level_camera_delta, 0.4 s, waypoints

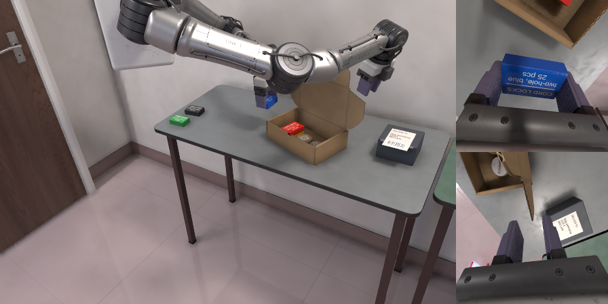R 390 502 1044, -15 97 21, 82 0 58, 30. L 95 622 1260, 0 100 0, -58 0 -81, 74. Camera 753, -5 56 83, 100 9 0

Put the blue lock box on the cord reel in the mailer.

R500500500 L616517382500537499495
